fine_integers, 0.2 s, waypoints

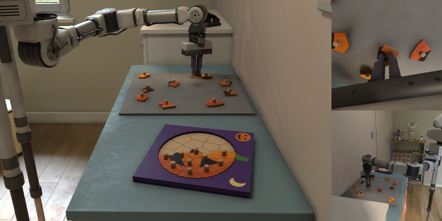R 805 81 842, 0 0 -100, -100 -7 0, 10. Base. Camera 342 -1174 1229, 24 89 -38, 96 -26 -1
80492,8131,84162,22948,-21415,62,955,0,0,0

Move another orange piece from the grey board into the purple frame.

78404,4167,86007,22956,-21498,-17,0,-57,29,0
